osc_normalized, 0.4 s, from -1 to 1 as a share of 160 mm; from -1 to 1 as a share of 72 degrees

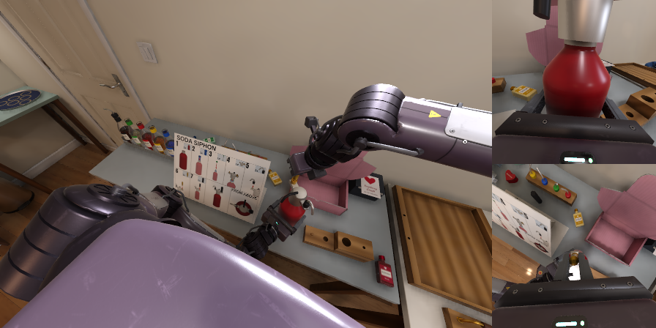R 458 44 308, 24 23 -94, 70 -72 0, 16. L 435 9 107, 94 -30 -17, -30 -95 0, 93. Base. Camera 121 37 726, 53 31 -79, 49 -87 0

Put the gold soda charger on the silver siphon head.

[-0.002, -0.004, -0.013, -0.002, -0.001, -0.011, 0.83, 0.001, -0.003, -0.001, 0.000, 0.000, 0.000, -0.51, 0.000, 0.000, 0.000]
